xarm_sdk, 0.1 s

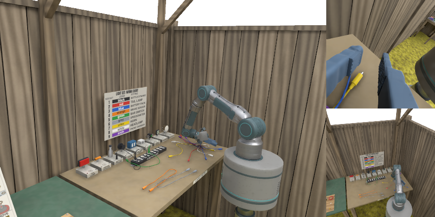R 334 -310 911, -85 -38 -36, -45 89 13, 34. Base. Camera -196 1503 1619, 48 -85 -23, -87 -50 5
arm.set_servo_cartesian([334.2, -310.0, 910.7, 160.0, -67.6, -134.7])
arm.set_gripper_position(321)
base.move(0.0, 0.0, 0.0)

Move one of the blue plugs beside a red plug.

arm.set_servo_cartesian([325.1, -332.5, 911.4, 159.8, -67.6, -124.5])
base.move(-0.1, 0.1, 0.0)
